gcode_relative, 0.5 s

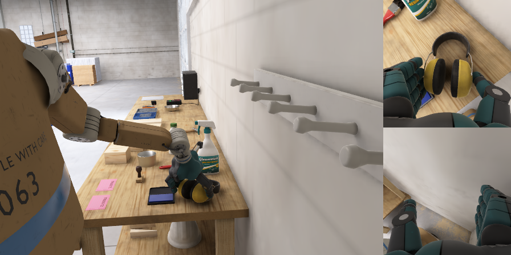R 388 -260 970, 73 47 -50, 48 -87 -12, 156, tips 0 -96 181, 43 93 184, 14 93 184, -14 93 184, -43 93 184. L 343 798 962, 19 46 -87, 79 -60 -14, 120, tips 0 75 181, 43 -70 184, 14 -70 184, -14 -70 184, -43 -70 184. Camera 291 -394 1519, 4 97 -25, 100 -6 -4

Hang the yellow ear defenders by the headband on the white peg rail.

T1 G91 G1 X-0.2 Y0.2 Z0.2
T2 G91 G1 X-3.7 Y-0.5 Z25.5 A-2.0 B-5.5 C-5.6 S104.7
